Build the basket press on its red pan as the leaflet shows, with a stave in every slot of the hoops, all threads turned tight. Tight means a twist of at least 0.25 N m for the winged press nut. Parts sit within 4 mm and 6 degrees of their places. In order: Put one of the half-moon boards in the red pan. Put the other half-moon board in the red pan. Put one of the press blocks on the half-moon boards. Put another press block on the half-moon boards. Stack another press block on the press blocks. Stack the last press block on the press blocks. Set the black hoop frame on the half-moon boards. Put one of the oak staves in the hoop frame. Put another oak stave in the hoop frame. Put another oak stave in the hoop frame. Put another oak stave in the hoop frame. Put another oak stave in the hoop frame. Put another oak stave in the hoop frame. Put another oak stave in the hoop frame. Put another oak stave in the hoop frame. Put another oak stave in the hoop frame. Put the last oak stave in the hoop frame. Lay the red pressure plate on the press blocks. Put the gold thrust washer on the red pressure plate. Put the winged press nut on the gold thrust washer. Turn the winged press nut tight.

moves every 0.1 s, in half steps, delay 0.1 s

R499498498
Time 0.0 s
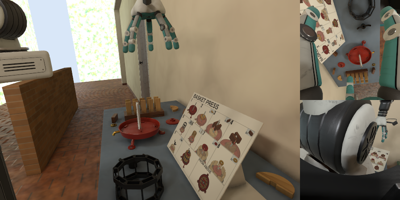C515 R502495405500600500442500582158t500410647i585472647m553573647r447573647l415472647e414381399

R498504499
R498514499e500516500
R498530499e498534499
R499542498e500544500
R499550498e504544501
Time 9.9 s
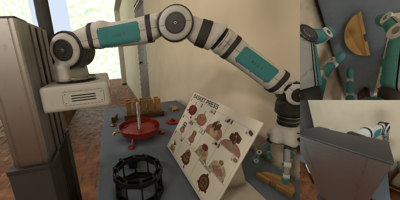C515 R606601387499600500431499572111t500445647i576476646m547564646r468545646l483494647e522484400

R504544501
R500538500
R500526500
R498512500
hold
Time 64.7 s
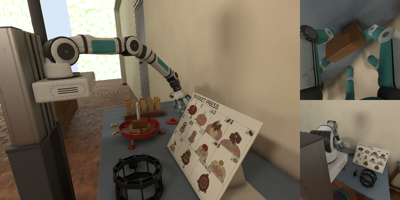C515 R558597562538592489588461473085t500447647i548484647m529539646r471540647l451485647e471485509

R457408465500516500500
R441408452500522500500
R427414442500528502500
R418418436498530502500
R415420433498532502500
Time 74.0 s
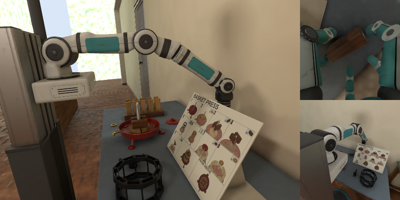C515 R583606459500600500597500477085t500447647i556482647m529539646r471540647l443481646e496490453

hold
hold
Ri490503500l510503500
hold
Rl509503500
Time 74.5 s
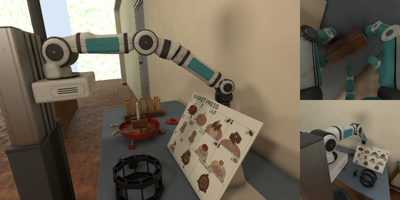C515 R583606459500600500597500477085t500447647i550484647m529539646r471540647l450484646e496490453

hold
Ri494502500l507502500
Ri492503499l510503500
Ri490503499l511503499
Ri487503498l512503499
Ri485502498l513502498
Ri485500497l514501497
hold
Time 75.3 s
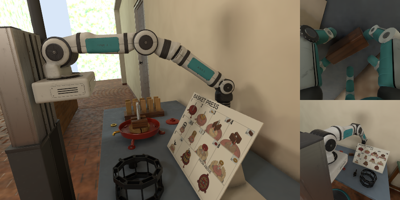C515 R583606459500600499597500476085t500447647i549486647m529539646r471540647l451485647e496490453

hold
R498466500
R498430500
R496398501
R489382502
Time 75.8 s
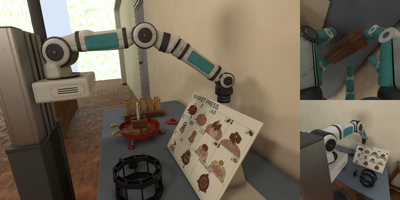C515 R582593459500600500597500477085t500447647i548485647m529539646r471540647l451485647e495478453

R485372503500498500500
R478372505
R472374508500496502500
R465376508
R455380510502496502500
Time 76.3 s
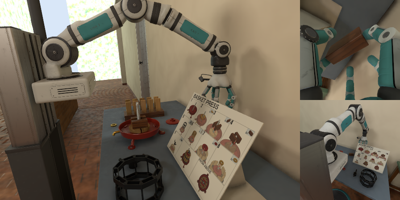C515 R575556461501600500598499479085t500447647i548485647m529539646r471540647l451485647e485450454

R444384514502494502500
R432390517500492502500
R423398521500490502500
R413408523500488502500
R404420525500488502500
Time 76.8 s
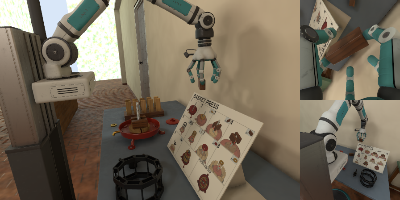C515 R557530467501600500599499487085t500447647i548485647m529539646r471540647l451485647e464425455

R395434529500488502500
R389446530500488502500
R384456531502486502500
R382468532502486502500
R378480532500486502500
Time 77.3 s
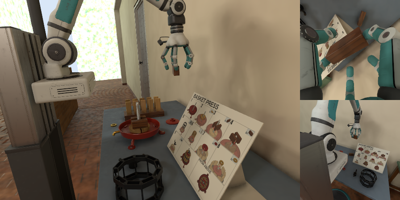C515 R527517476501600500600499499085t500447647i548485647m529539646r471540647l451485647e437409455

R377488534500484502500
R377502534502484502500
R380518532502486502500
R385538529499486504500
R393556527500488502500
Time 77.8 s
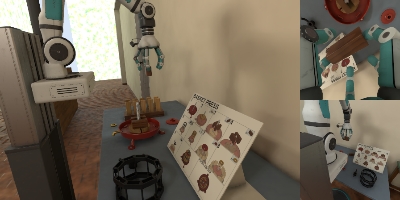C515 R494520485501600499599499513085t500447647i548485647m529539646r471540647l451485647e414404451

R408578524502490502500
R424594520502490502500
R442606513502492502500
R457614511502494500500
R472618506
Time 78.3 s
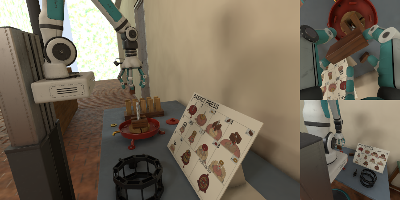C515 R474547491500600499598500521085t500447647i548485647m529539646r471540647l451485647e420405456

R483614502
R492592500
R494564499
R497532497500498500500
hold
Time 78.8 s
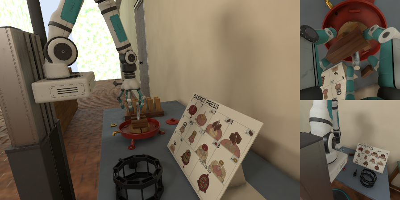C515 R472569491500600499598500522085t500447647i548485647m529539646r471540647l451485647e439413469

hold
hold
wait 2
R500500498
R501500496
hold
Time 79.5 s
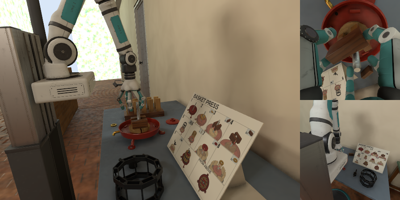C515 R472569491500600499597500522085t500447647i548485647m529539646r471540647l451485647e439413469

hold
hold
R510506500502500500500
R520516503
R516526502502502500500
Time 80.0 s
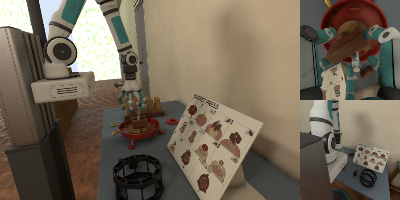C515 R475572492499600500597501522085t500447647i548485647m529539646r471540647l451485647e442414470

R508532500
R502530498
R500522498
R498510498
hold
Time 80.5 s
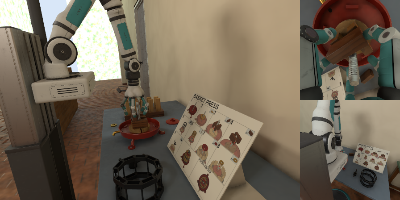C515 R476578492499600500598501522085t500447647i548485647m529539646r471540647l451485647e449419474

R498498498
hold
Ri509497500l491497500
Ri513496500l487496500
Ri514495500l486495500
hold
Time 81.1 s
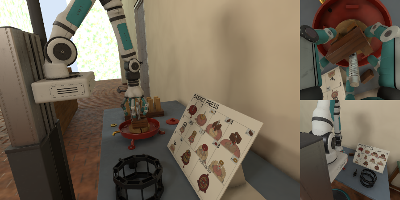C515 R476578492500600500598500522085t500447647i558481647m529539646r471540647l442482647e449419474

Ri500500499l500499500
Ri496501500l504501500
Rl505501500
Ri497501500
hold
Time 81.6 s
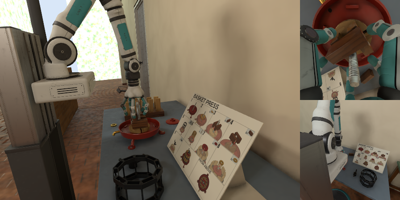C515 R476578492500600501598500522085t500447647i557481647m529539646r471540647l443482647e448419474

hold
R498478498
R498456498
R498450498
R498458498
R498476498
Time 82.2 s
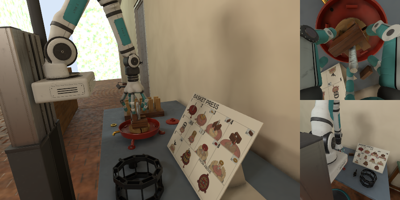C515 R476570492500600501598500522085t500447647i557482647m529539646r471540647l443482647e440413469

hold
hold
Rm507510500r492511500
Rm508512501r491512501
Rm509512500r491512500
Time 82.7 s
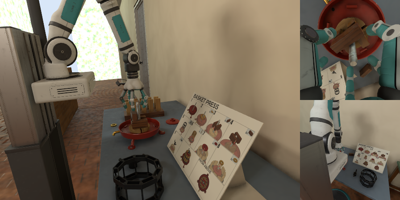C515 R476568492500600501598500522096t500447647i557482647m533546647r466547647l443482647e440413468

Rm509512499r491512499
Rm509512498r491512498
Rm509512498r491512498
Rm509512497r491512497
Rm509512496r491512496
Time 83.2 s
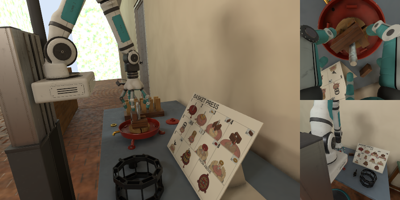C515 R476568492500600501598500522121t500447647i557482647m545561646r455562646l443482647e440413468

Rm508512496r491512496
Rm508512495r491512495
Rm508512494r492512494
Rm507510495r492511494
Rm497496504r501498503
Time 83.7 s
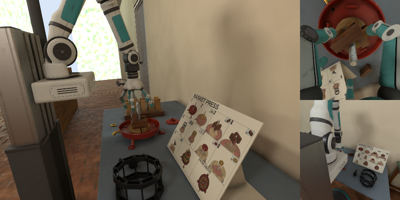C515 R476568492500600501598500522152t500447647i557482647m558580638r441581638l443482647e440413468

Rm503504499r495506496
Rm504506497r495506496
Rt500501500m507509494r493509493
Rt500501499m506508494r496507495
Rt500502499m504506496r497505496
